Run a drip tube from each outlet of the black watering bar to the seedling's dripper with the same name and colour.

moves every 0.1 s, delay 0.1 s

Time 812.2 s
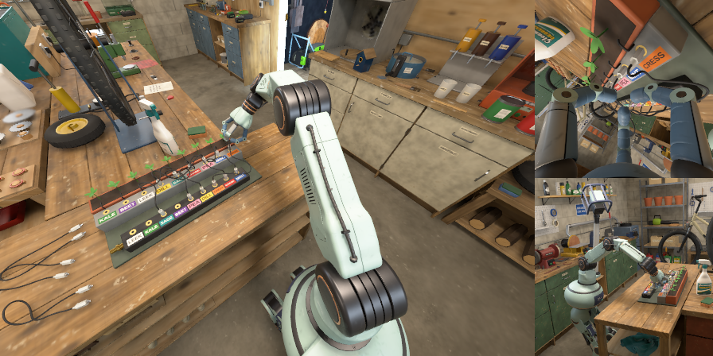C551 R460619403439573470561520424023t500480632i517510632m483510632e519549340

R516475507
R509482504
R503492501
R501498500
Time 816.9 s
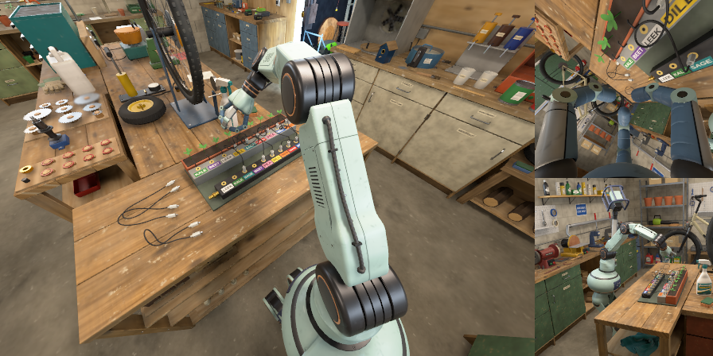C551 R462600394439573470561520424025t500480633i517510633m482510633e521535330

B500529499
B500527499
B500525500
B500523500
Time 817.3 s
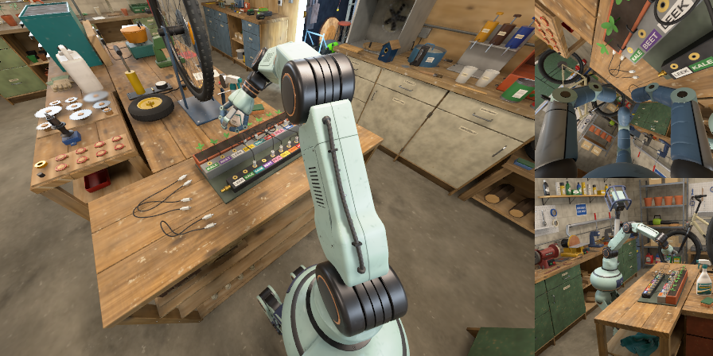C551 R462600394439573470561520424025t500480633i517510633m482510633e520535329

B500520500
B500518500
B500515500
B500512500
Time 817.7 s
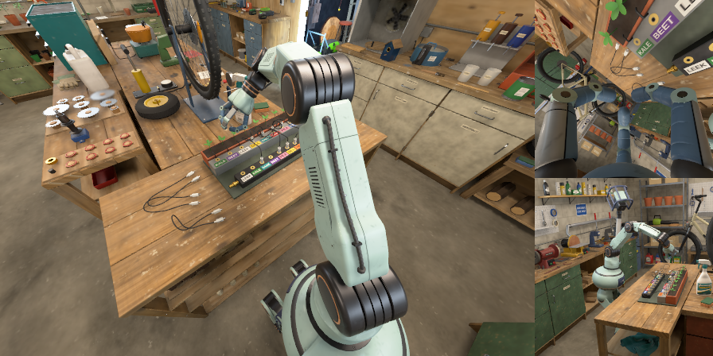C551 R462600394439573470561520424025t500480633i517510633m482510633e521535330

B500509500
B499506500
B499503500
hold
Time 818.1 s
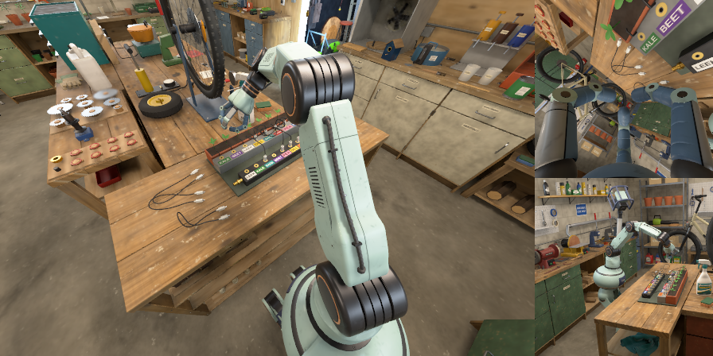C551 R462600394439573470561520424025t500480633i517510633m482510633e521535330

hold
hold
hold
hold
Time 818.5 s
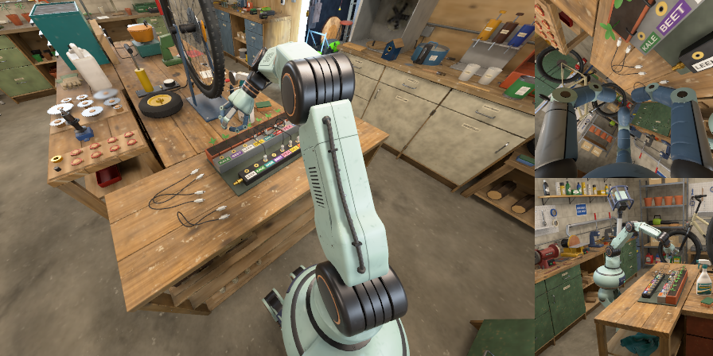C551 R462600394439573470561520424025t500480633i517510633m482510633e521535330

R499500493499501500500
R498500484497504501500
R496500472496510503500
R495500463496517504500
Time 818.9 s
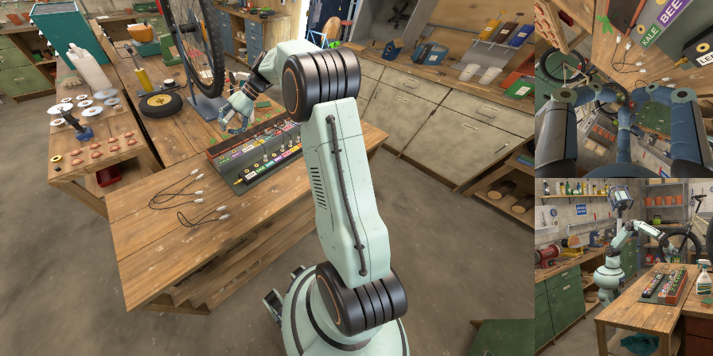C551 R460600387435571472555519419025t500480633i517510633m482510633e522528324

R496499460497523504500
R496499461498526503500
R495500460500527502500
R494501459501526501500
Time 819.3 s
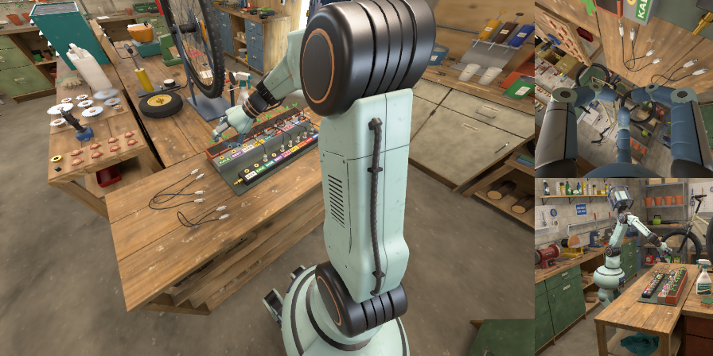C551 R458599373426567493525518405025t500480633i517510633m482510633e525516308

R494501456502526500500
R494502453502526498500
R494505453502525497500
R494508455501524496500
